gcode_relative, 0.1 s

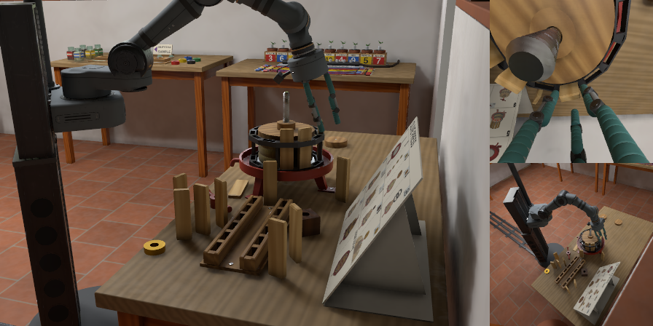R 680 -297 193, 29 -12 -95, -11 98 -15, 49. Base. Camera 12 -1556 556, 30 90 -32, 95 -33 -2

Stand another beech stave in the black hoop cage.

G91 G1 X0.0 Y0.0 Z0.0 A0.0 B0.0 C0.0 S52.8
